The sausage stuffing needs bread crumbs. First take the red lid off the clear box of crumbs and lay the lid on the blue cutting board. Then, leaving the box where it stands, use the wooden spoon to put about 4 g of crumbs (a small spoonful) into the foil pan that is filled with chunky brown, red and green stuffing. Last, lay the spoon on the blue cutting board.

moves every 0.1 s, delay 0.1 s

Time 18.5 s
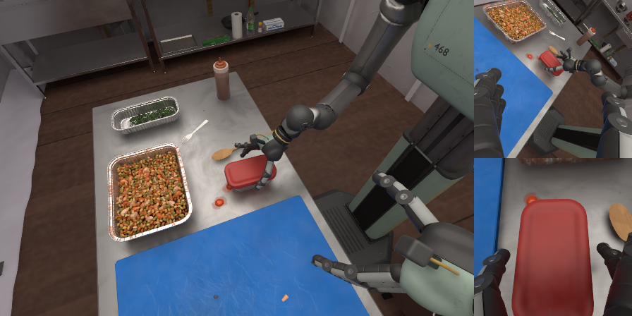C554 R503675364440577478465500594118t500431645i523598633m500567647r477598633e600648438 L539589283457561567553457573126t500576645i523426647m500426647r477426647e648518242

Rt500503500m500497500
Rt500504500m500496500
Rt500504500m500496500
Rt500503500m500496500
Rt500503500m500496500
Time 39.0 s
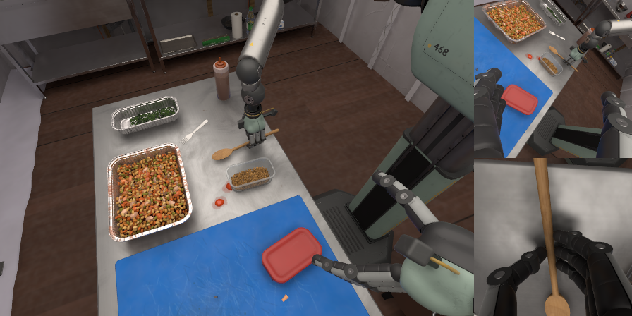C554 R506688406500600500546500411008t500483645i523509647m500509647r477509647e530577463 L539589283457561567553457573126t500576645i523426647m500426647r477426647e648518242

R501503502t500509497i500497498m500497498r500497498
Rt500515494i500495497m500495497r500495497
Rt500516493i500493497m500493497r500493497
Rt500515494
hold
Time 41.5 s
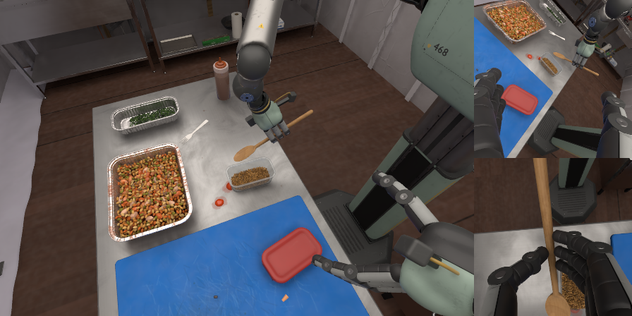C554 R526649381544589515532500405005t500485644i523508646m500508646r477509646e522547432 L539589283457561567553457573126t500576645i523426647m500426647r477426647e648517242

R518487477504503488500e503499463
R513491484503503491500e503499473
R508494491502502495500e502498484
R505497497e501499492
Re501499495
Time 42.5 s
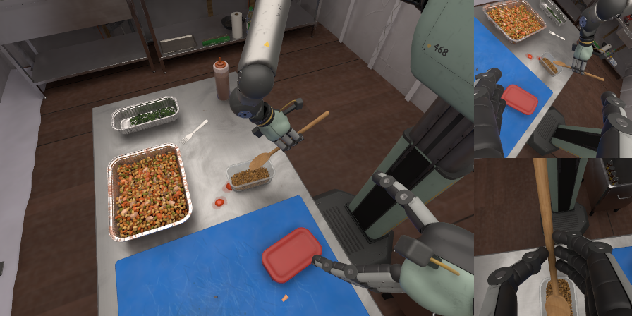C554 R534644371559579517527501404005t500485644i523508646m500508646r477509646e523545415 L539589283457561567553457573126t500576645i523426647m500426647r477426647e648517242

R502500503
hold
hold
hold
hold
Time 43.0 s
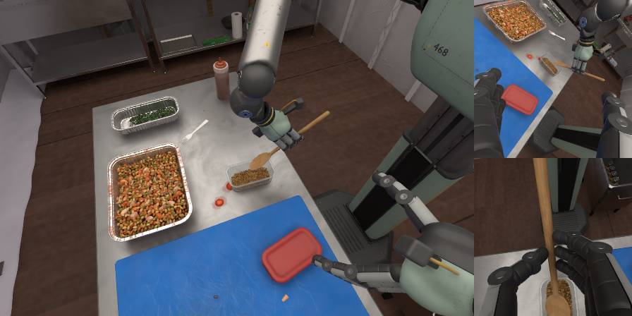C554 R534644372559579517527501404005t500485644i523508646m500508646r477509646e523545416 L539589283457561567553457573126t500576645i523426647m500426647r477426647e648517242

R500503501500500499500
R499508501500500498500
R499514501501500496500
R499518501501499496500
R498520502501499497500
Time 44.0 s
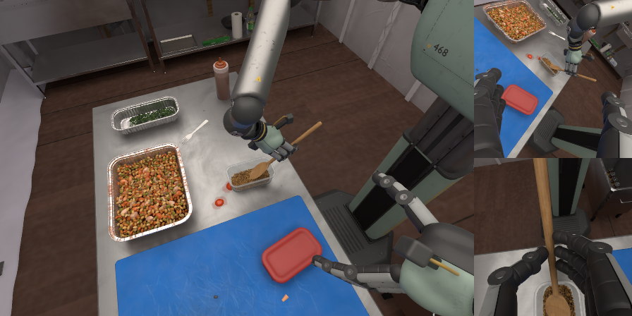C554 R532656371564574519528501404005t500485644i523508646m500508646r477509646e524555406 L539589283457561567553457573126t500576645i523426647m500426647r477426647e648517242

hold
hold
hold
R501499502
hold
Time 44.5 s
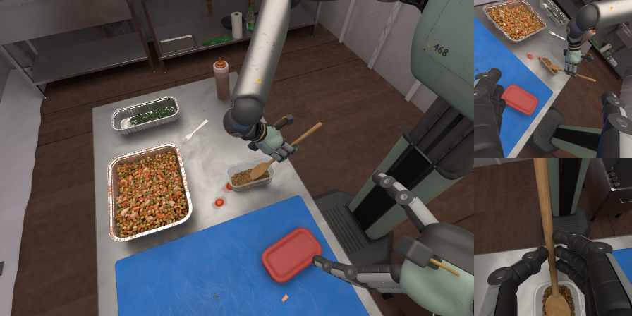C554 R532657371564574519528501404005t500485644i523508646m500508646r477509646e524555406 L539589283457561567553457573126t500576645i523426647m500426647r477426647e648517242

hold
hold
hold
hold
hold
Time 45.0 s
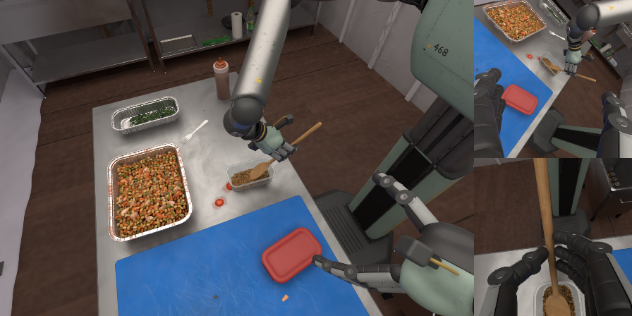C554 R532657371564574519528501404005t500485644i523508646m500508646r477509646e524555406 L539589283457561567553457573126t500576645i523426647m500426647r477426647e648517242

hold
hold
hold
hold
hold
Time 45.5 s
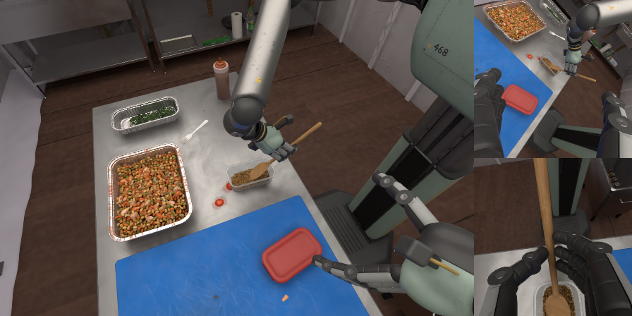C554 R532657371564574519528501404005t500485644i523508646m500508646r477509646e524555406 L539589283457561567553457573126t500576645i523426647m500426647r477426647e648517242

hold
hold
hold
hold
hold
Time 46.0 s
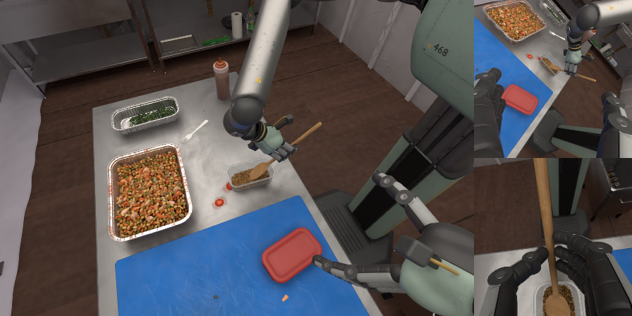C554 R532657371564574519528501404005t500485644i523508646m500508646r477509646e524555406 L539589283457561567553457573126t500576645i523426647m500426647r477426647e648517242

hold
hold
hold
hold
hold
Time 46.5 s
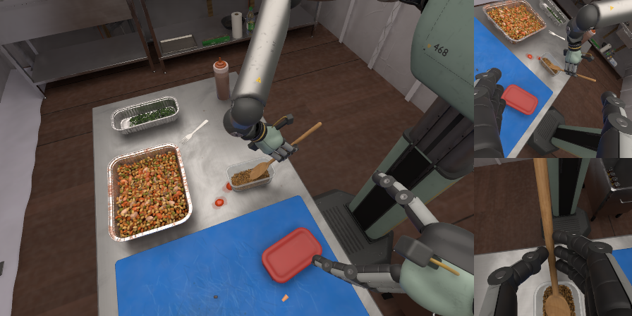C554 R532657371564574519528501404005t500485644i523508646m500508646r477509646e524555406 L539589283457561567553457573126t500576645i523426647m500426647r477426647e648517242

hold
hold
hold
hold
hold
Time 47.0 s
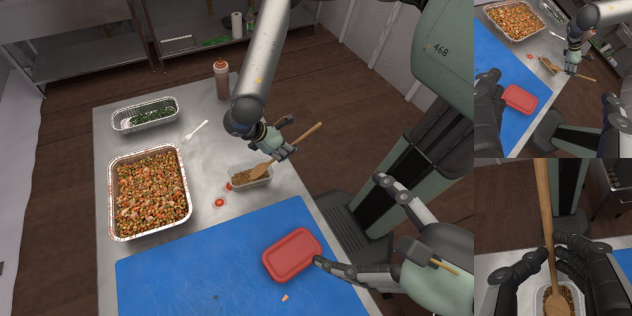C554 R532657371564574519528501404005t500485644i523508646m500508646r477509646e524555406 L539589283457561567553457573126t500576645i523426647m500426647r477426647e648517242

hold
hold
Rt500513495m500492497r500492497
hold
hold
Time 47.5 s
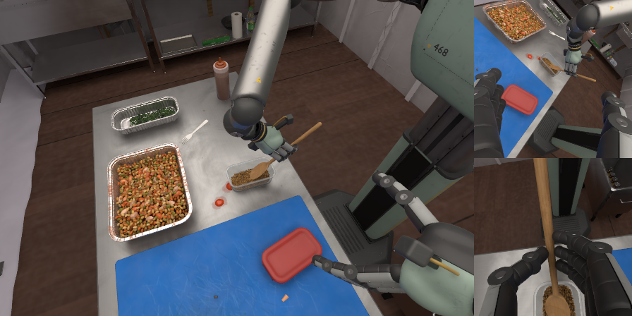C554 R532657371564574519528501404005t500485644i523508646m500508646r477509646e524555406 L539589283457561567553457573126t500576645i523426647m500426647r477426647e648517242

hold
hold
hold
hold
hold
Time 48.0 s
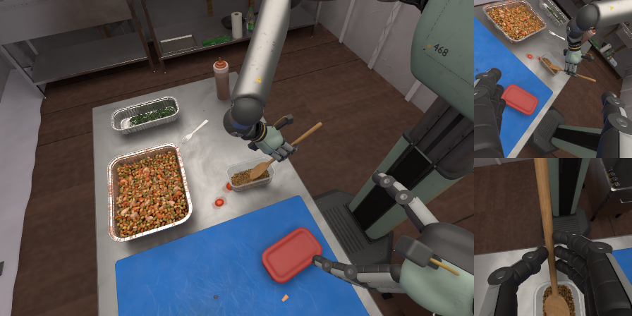C554 R532657371564574519528501404005t500485644i523508646m500508646r477508646e524555406 L539589283457561567553457573126t500576645i523426647m500426647r477426647e648517242

hold
hold
hold
hold
hold
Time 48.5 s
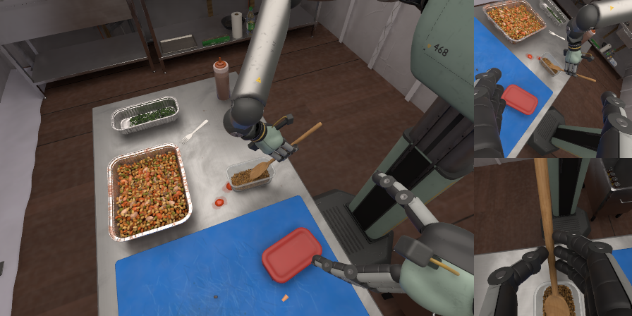C554 R532657371564574519528501404005t500485644i523508646m500508646r477508646e524555406 L539589283457561567553457573126t500576645i523426647m500426647r477426647e648517242

hold
hold
hold
hold
R500501501
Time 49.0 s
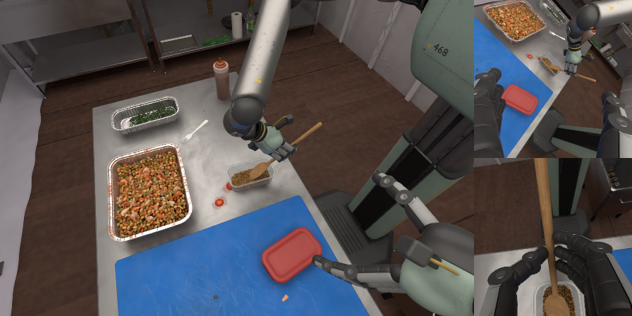C554 R532657371564574519528501404005t500485644i523508646m500508646r477508646e524555406 L539589283457561567553457573126t500576645i523426647m500426647r477426647e648517242

R498504501
R497506501500500501500
R497508500
R496508500499500502500
R495507499499500503500
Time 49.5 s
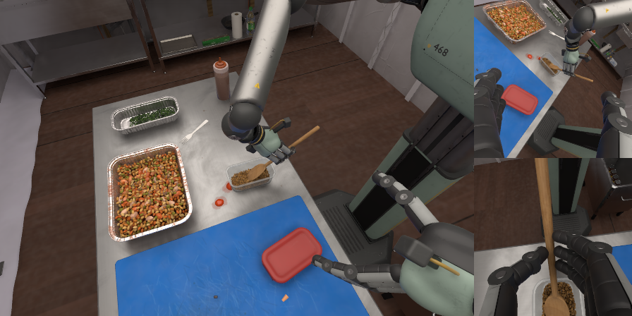C554 R530660371563575519528501404005t500485644i523508646m500508646r477508646e524557404 L539589283457561567553457573126t500576645i523426647m500426647r477426647e648517242

R495506499498500504500
R495507499498500505500
R495507500498500505500
R495506500498500505500
R496506500498500506500
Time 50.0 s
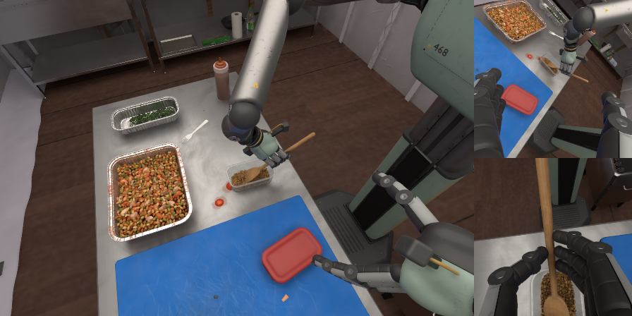C554 R527664369557580517528501404005t500485644i523508646m500508646r477508646e524559405 L539589283457561567553457573126t500576645i523426647m500426647r477426647e648517242

R497506500498500506500
R498506500498500505500
R498506500498500505500
R498506500498500505500
R499504500498500505500e499507508
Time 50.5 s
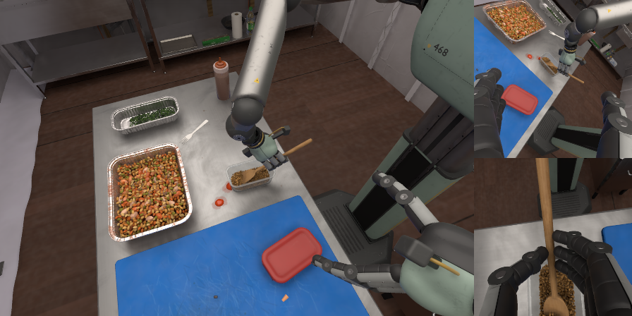C554 R524668369549586515528501404005t500485644i523508646m500508646r477508646e523559409 L539589283457561567553457573126t500576645i523426647m500426647r477426647e648517242

R499503501498501504500
R499503502499501504500
R501502502499500505500
R502500502498500505500
R503499502498500505500
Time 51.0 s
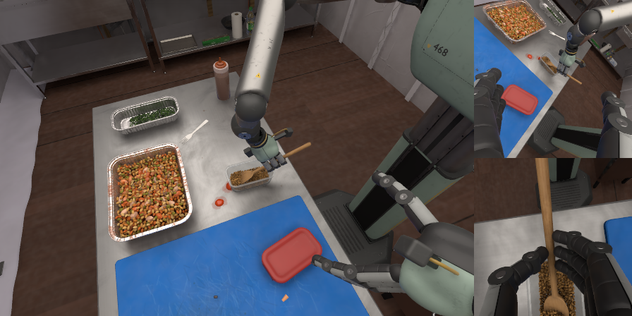C554 R524670369541590513528501404005t500485644i523508646m500508646r477508646e522560414 L539589283457561567553457573126t500576645i523426647m500426647r477426647e648517242

R504499502498500506500
R504499502497500507500
R504499502497500507500
R504499502498500506500
R504499502498500507500
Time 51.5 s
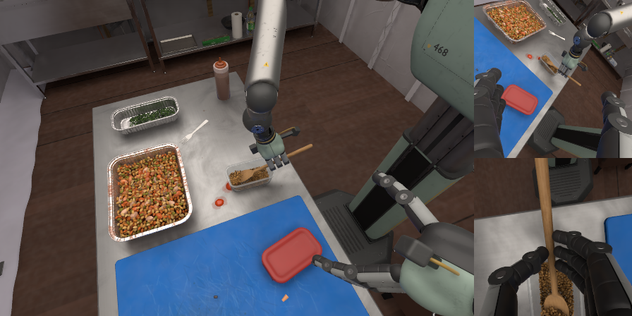C554 R525670369530595509528500404005t500485644i523508646m500508646r477508646e521558421 L539589283457561567553457573126t500576645i523426647m500426647r477426647e648517242

R505499502497500508500
R505500503497500508500
R505501503496500509500
R506501502496500510500
R505499503497500510500
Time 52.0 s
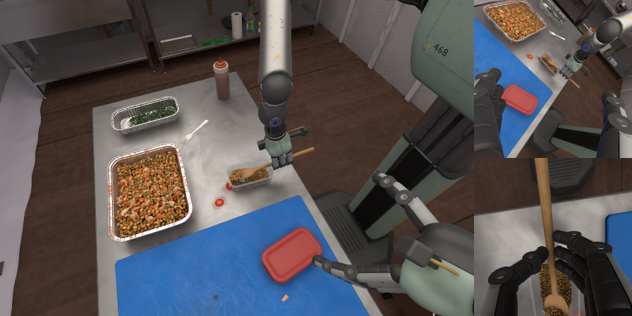C554 R527671369515599504528500404005t500485644i523508646m500508646r477508646e521557427 L539589283457561567553457573126t500576645i523426647m500426647r477426647e648518242

R505498502497500509500
R504497502497500509500e500494504
R504496502497500508500
R503496502498500507500
R503498503498500505500
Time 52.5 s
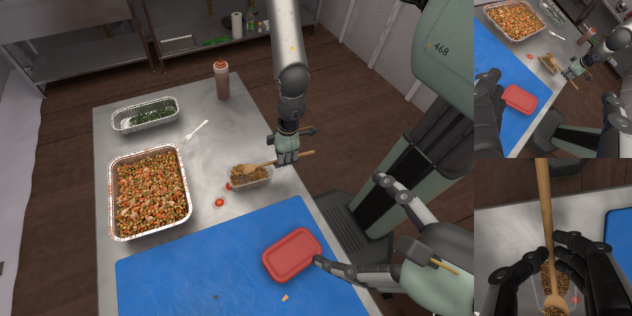C554 R528669370498600499528500404005t500486644i523508646m500508646r477508646e521555430 L539589283457561567553457573126t500576645i523426647m500426647r477426647e648517242

R502498502
hold
hold
hold
hold
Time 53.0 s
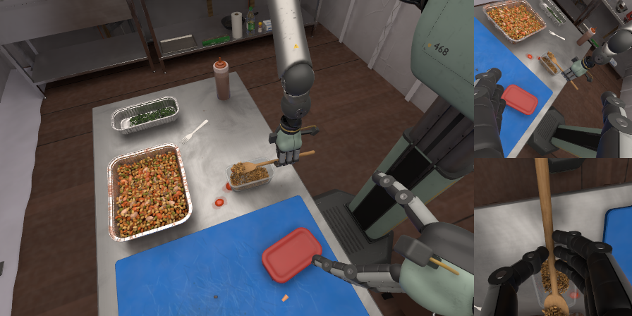C554 R529669370495600498528499404005t500486644i523508646m500508646r477508646e521555431 L539589283457561567553457573126t500576645i523426647m500426647r477426647e648517242

hold
hold
hold
hold
hold
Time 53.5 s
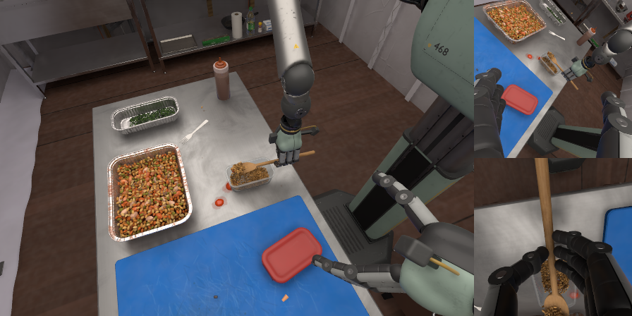C554 R529669370495600498528499404005t500486644i523508646m500508646r477508646e521555431 L539589283457561567553457573126t500576645i523426647m500426647r477426647e648517242

hold
hold
hold
hold
hold
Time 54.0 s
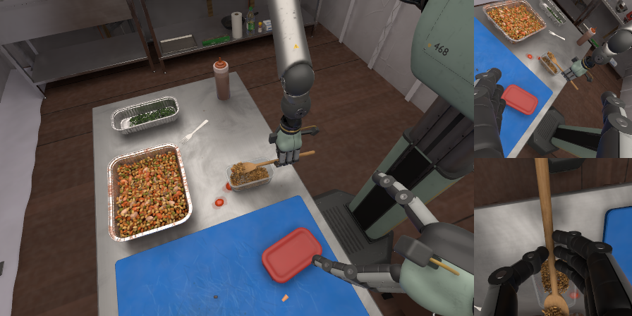C554 R529669370495600498528499404005t500486644i523508646m500508646r477508646e521555431 L539589283457561567553457573126t500576645i523426647m500426647r477426647e648517242

hold
hold
hold
hold
hold
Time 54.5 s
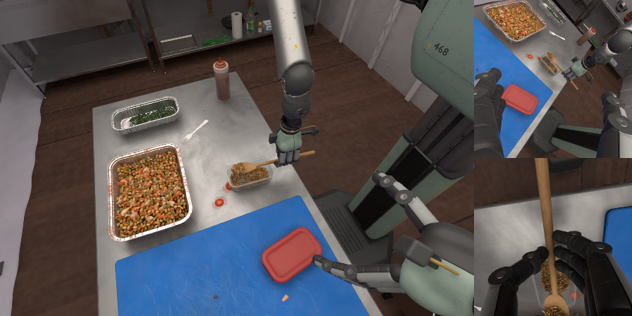C554 R529669370495600498528499404005t500486644i523508646m500508646r477508646e521555431 L539589283457561567553457573126t500576645i523426647m500426647r477426647e648517242

hold
hold
hold
hold
hold
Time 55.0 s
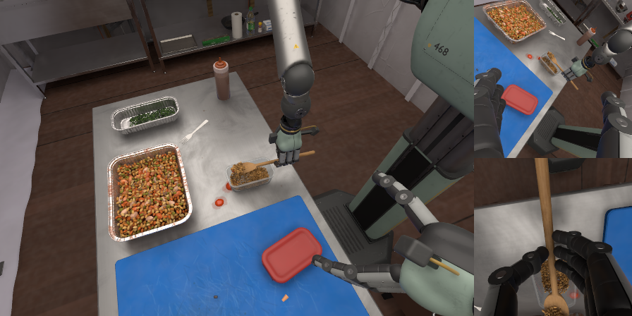C554 R529669370495600498528499404005t500486644i523508646m500508646r477508646e521555431 L539589283457561567553457573126t500576645i523426647m500426647r477426647e648517242

hold
hold
hold
hold
hold
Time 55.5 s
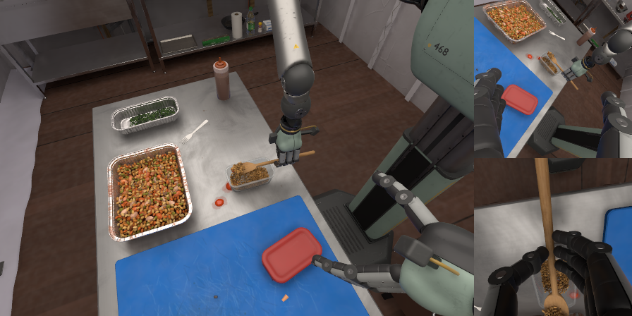C554 R529669370495600498528499404005t500486644i523508646m500508646r477508646e521555431 L539589283457561567553457573126t500576645i523426647m500426647r477426647e648517242

hold
hold
hold
hold
hold
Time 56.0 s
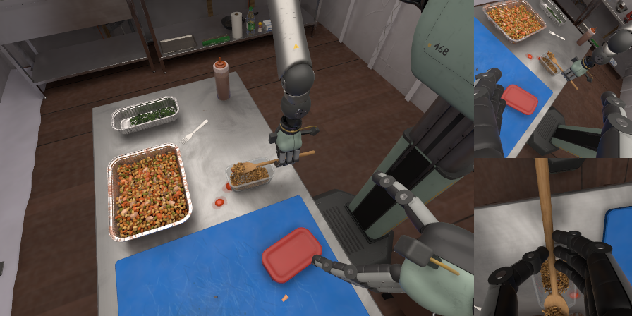C554 R529669370495600498528499404005t500486644i523508646m500508646r477508646e521555431 L539589283457561567553457573126t500576645i523426647m500426647r477426647e648517242

hold
hold
hold
hold
hold
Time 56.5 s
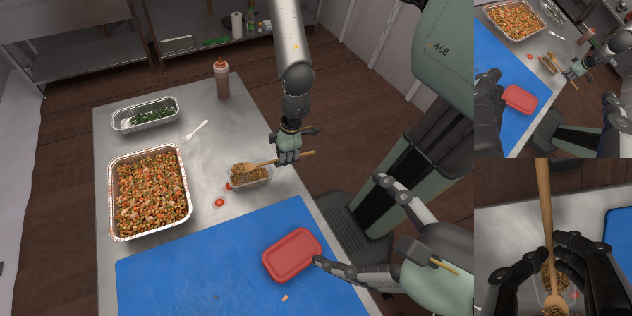C554 R529669370495600498528499404005t500486644i523508646m500508646r477508646e521555431 L539589283457561567553457573126t500576645i523426647m500426647r477426647e648517242

hold
hold
hold
hold
hold
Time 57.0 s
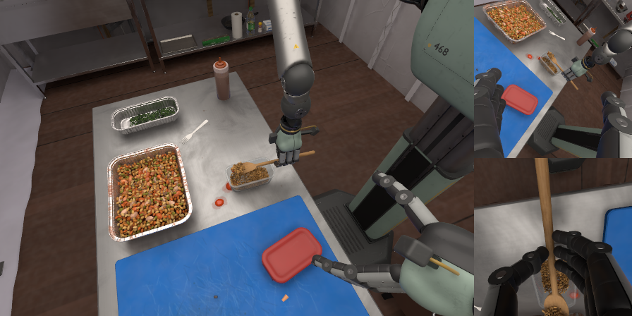C554 R529669370495600498528499404005t500486644i523508646m500508646r477508646e521555431 L539589283457561567553457573126t500576645i523426647m500426647r477426647e648517242

hold
hold
hold
hold
hold
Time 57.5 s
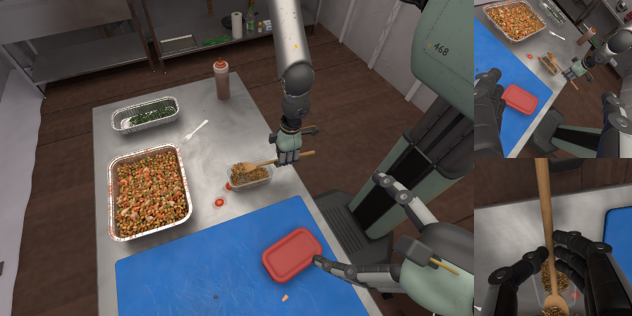C554 R529669370495600498528499404005t500486644i523508646m500508646r477508646e521555431 L539589283457561567553457573126t500576645i523426647m500426647r477426647e648517242

hold
hold
hold
hold
hold
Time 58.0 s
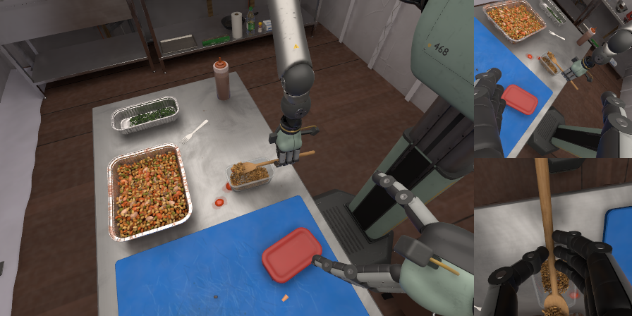C554 R529669370495600498528499404005t500486644i523508646m500508646r477508646e521555431 L539589283457561567553457573126t500576645i523426647m500426647r477426647e648517242

hold
hold
hold
hold
hold
